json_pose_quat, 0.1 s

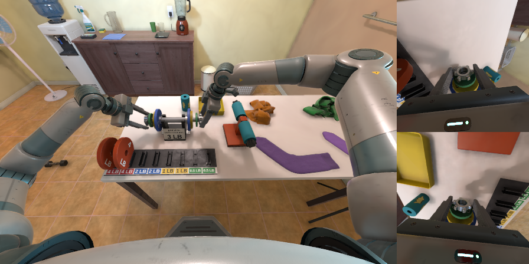R 615 -25 94, 8 29 -95, -100 0 -9, 64. L 614 264 91, 41 -37 -83, 90 0 44, 64. Base. Camera 133 0 578, 64 -1 -77, -1 -100 0
{"right": {"position": [0.615, -0.025, 0.094], "rotation": [0.136, -0.702, 0.695, 0.075], "gripper": 0.064}, "left": {"position": [0.614, 0.264, 0.091], "rotation": [0.289, 0.707, 0.645, 0.028], "gripper": 0.064}, "base": [0.000, 0.000, 0.000]}

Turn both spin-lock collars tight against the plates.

{"right": {"position": [0.615, -0.024, 0.094], "rotation": [0.132, -0.707, 0.694, 0.013]}, "left": {"position": [0.614, 0.264, 0.093], "rotation": [0.240, 0.703, 0.666, 0.066]}}
